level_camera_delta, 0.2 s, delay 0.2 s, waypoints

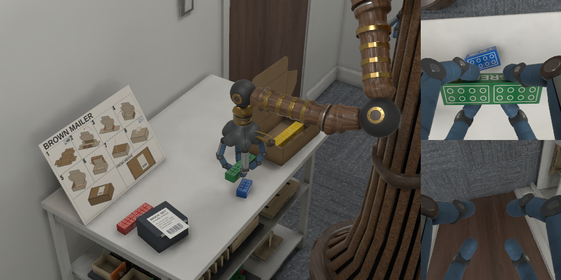R 772 1281 2378, -31 94 15, -95 -31 -4, 66, tips 0 -43 179, 43 0 179, 0 43 179, -42 0 179. L 88 1324 1614, -1 100 0, 12 0 -99, 52, tips 0 36 177, 35 1 178, -1 -35 178, -34 0 178. Base. Camera 1445, -1 60 80, 100 1 0

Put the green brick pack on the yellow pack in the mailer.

R500500500500500500499t500500500i500500500m500499500r500500500 L560497588500499499485t500494498i492496497m504507497r508505497 B500500500
